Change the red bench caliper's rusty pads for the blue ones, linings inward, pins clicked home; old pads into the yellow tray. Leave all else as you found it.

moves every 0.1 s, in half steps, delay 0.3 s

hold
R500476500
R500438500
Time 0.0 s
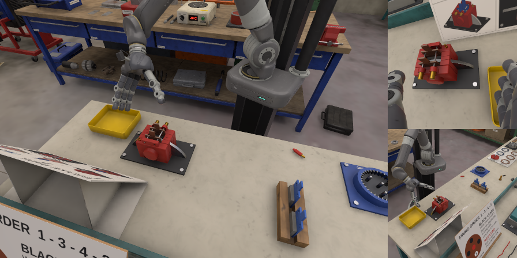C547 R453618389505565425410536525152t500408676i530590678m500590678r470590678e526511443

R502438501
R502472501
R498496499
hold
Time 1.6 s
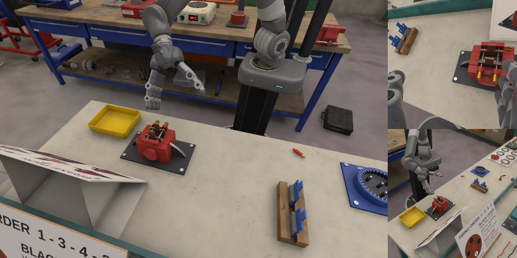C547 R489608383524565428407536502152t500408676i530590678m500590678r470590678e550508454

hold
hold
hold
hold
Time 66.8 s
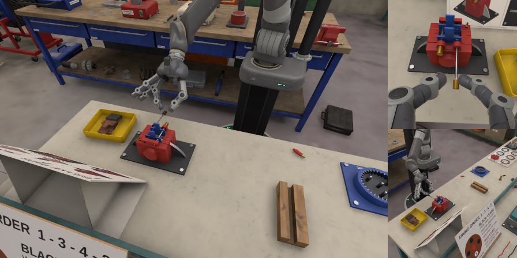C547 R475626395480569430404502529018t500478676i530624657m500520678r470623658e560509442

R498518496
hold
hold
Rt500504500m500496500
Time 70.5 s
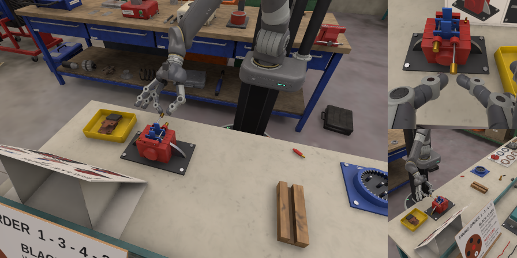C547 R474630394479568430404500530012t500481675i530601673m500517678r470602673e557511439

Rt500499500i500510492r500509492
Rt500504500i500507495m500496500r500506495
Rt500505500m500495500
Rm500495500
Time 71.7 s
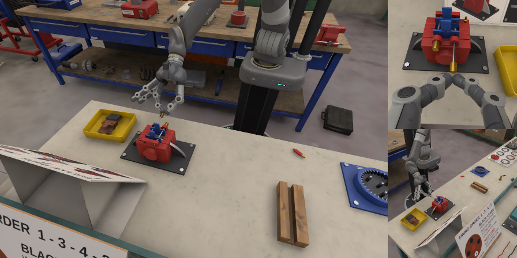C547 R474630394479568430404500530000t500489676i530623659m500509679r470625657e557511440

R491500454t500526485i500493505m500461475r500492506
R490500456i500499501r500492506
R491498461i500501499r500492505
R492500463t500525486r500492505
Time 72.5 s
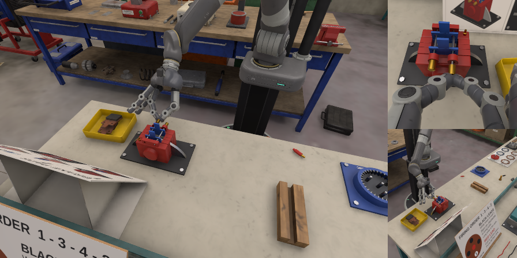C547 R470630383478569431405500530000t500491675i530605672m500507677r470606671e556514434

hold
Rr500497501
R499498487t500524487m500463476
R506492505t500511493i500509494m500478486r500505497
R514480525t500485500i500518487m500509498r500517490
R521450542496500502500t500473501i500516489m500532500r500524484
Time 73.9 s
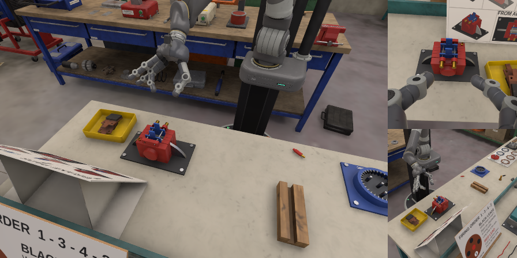C547 R476607396477564427405499530062t500456676i530624658m500542678r470624658e570503455

hold
hold
hold
hold
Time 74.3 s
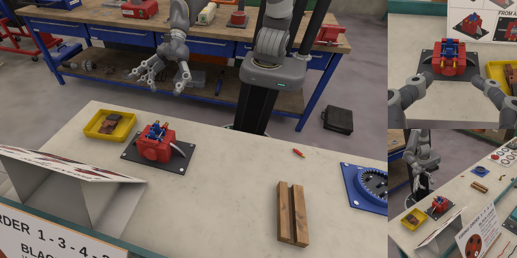C547 R476607396477565427404500530063t500455676i530625657m500542678r470623659e570503456

hold
hold
hold
hold
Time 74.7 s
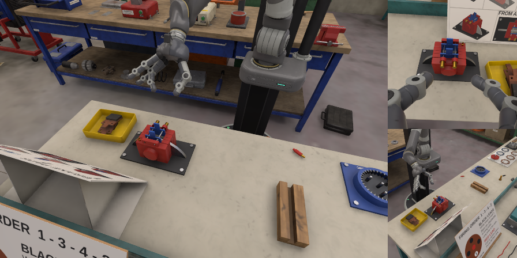C547 R476607396477565427404500529063t500455676i530625657m500542678r470623659e570503455

hold
hold
hold
hold
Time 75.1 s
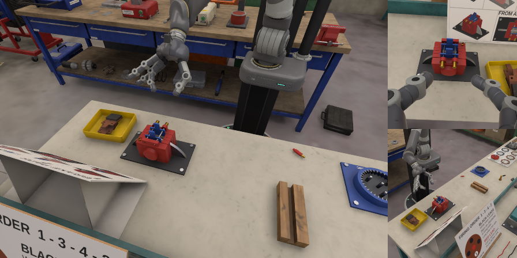C547 R476608396477565427404500529063t500455676i530625657m500542678r470623659e570503455

done
